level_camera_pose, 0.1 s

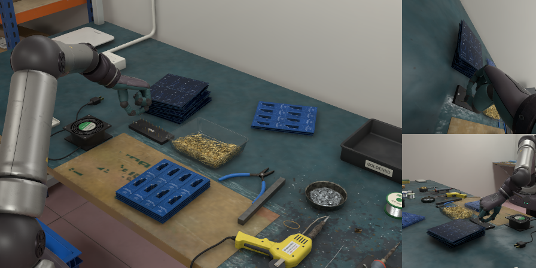R -169 790 1372, 27 94 -22, 77 -7 64, 0, tips 17 40 107, 19 51 109, 6 45 63, -10 42 56, -22 42 51. Base. Camera 821, 0 53 85, 100 1 0
R458698593527594478577493564000t500500500i500500500m500500500r500500500l500500500 B500500500

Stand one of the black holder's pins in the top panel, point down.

R461694588t505522484i505479482m500499500r500500501
